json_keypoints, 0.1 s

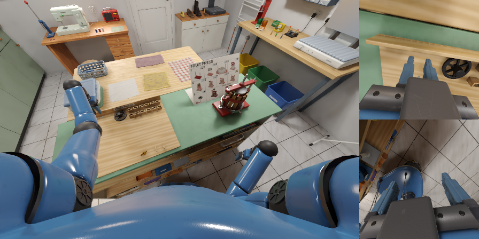R 300 -399 828, 0 0 -100, -34 -94 0, 94. L 592 569 931, 0 0 -100, 38 -93 0, 24. Base. Camera 101 1 1582, 56 1 -83, 1 -100 0
{"right": {"points": [300.2, -399.5, 948.2, 319.5, -345.7, 828.3, 280.5, -452.9, 828.2]}, "left": {"points": [592.3, 569.3, 1050.8, 600.0, 548.5, 930.9, 583.6, 589.0, 930.7]}, "base": [0.0, 0.0, 0.000]}

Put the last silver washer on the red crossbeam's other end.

{"right": {"points": [300.4, -399.7, 948.0, 319.6, -346.0, 828.0, 280.6, -453.1, 827.9]}, "left": {"points": [591.1, 577.1, 1050.4, 599.2, 556.5, 930.5, 582.7, 597.0, 930.4]}, "base": [0.0, 0.1, 0.000]}
